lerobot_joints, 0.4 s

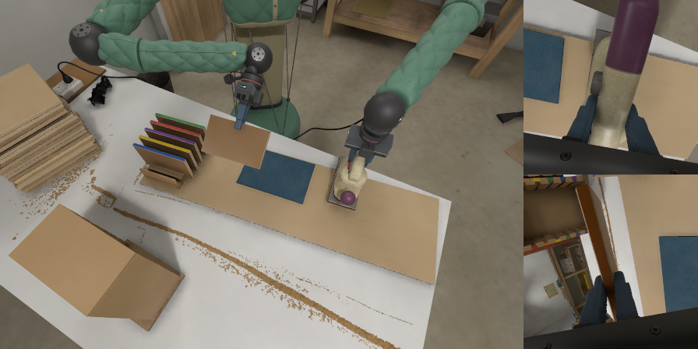R joints 81 37 -92 122 25 -106 14, 763 -122 1028, 75 -36 -56, -51 24 -83, 11. L joints 95 39 -104 85 -85 80 -159, 899 226 989, 0 0 -100, 42 91 0, 34. Torso joints 707. Base. Camera 1306 -75 1669, -49 1 -87, 8 100 -3
{"right_j1.pos": 80.8, "right_j2.pos": 37.4, "right_j3.pos": -92.3, "right_j4.pos": 122.3, "right_j5.pos": 25.4, "right_j6.pos": -105.5, "right_j7.pos": 14.2, "right_grip.pos": 10, "left_j1.pos": 95.4, "left_j2.pos": 38.6, "left_j3.pos": -103.6, "left_j4.pos": 85.4, "left_j5.pos": -85.4, "left_j6.pos": 79.7, "left_j7.pos": -159.2, "left_grip.pos": 31, "t1.pos": 707.1, "forward.pos": 0.0, "left.pos": 0.0, "turn_left.pos": 0.0}

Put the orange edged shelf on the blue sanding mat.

{"right_j1.pos": 76.3, "right_j2.pos": 25.9, "right_j3.pos": -100.4, "right_j4.pos": 116.8, "right_j5.pos": 11.4, "right_j6.pos": -112.1, "right_j7.pos": 21.2, "right_grip.pos": 0, "left_j1.pos": 95.7, "left_j2.pos": 38.6, "left_j3.pos": -103.5, "left_j4.pos": 85.4, "left_j5.pos": -85.3, "left_j6.pos": 80.1, "left_j7.pos": -159.3, "left_grip.pos": 22, "t1.pos": 708.4, "forward.pos": 0.0, "left.pos": 0.1, "turn_left.pos": 0.0}
